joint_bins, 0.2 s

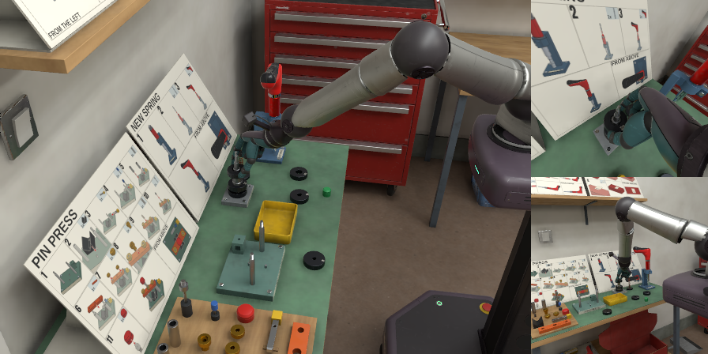R joints -31 64 -39 87 56 2 36, 712 -6 94, 41 23 -88, 50 -87 0, 29, tips 15 16 124, 15 75 125, 6 45 63, -10 42 56, -22 42 50. Torso joints 722. Camera 468 1112 895, 12 -80 -59, -99 -15 0

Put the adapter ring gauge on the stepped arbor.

131 131 133 126 128 124 128 35 128 128 128 128 128 128 128 128 128 128 128 128 128 128 128 128
